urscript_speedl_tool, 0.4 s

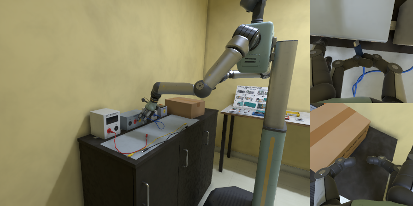R 452 208 1619, -76 61 24, 14 -21 97, 21, tips 0 -20 129, 23 102 129, 0 18 131, -23 103 129. L -52 360 1188, -30 93 19, 57 1 82, 0, tips 0 10 131, 23 -78 145, 0 13 114, -23 -78 145. Base. Camera 1270, 0 20 98, 100 -1 0

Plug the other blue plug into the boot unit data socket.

speedl(in_tool([0.000, 0.000, 0.001, 0.00, 0.00, 0.00]), a=5) # right
rq_move(211) # right
set_thumb([0.000, 0.000, 0.000]) # right
set_index([0.000, 0.000, 0.000]) # right
set_middle([0.000, 0.000, 0.000]) # right
set_ring([0.000, 0.000, 0.000]) # right
speedl(in_tool([-0.001, 0.003, -0.048, 0.00, 0.00, 0.00]), a=5) # left
rq_move(198) # left
set_thumb([0.000, 0.068, 0.023]) # left
set_index([0.000, -0.052, -0.034]) # left
set_middle([0.000, -0.085, 0.026]) # left
set_ring([0.000, -0.044, -0.029]) # left
set_base([0.000, 0.000, 0.000])
